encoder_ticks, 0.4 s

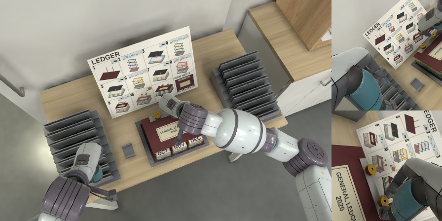R joints 90 27 -57 99 31 -86 15, 843 -60 109, 20 -36 -91, 86 51 -1, 8, tips 21 39 153, 23 79 155, 9 55 79. L joints 90 58 -38 118 68 -91 31, 687 271 268, 0 1 -100, -96 27 0, 22, tips 21 -28 153, 22 -88 155, 9 -54 92. Torso joints 425. Base. Camera 464 124 1114, 35 -13 -93, -36 -93 -1
3072,2352,1401,3170,2401,1066,2224,8,21,39,153,23,79,155,9,55,79,3072,2706,1621,3395,2818,1016,2406,22,21,-28,153,22,-88,155,9,-54,92,425,0,0,2048

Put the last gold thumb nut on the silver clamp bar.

3062,2355,1414,3171,2418,1079,2225,9,21,38,153,23,80,155,9,55,79,3072,2705,1621,3396,2818,1016,2406,22,21,-29,153,22,-88,155,9,-53,92,425,0,0,2048
